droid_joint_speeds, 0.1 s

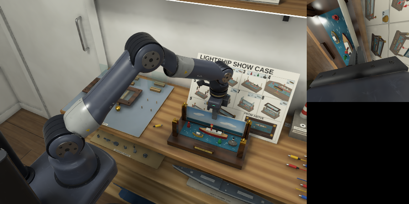R joints 37 59 56 0 65 -128, 531 -352 99, 0 0 -100, 100 3 0, 2. Torso joints 575. Base. Camera -258 -539 877, 64 40 -66, 48 -88 -6

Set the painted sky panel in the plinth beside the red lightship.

[-0.01, -0.03, 0.05, -0.03, -0.06, 0.02, 0.89, 0.000, 0.000, 0.000, 0.00]
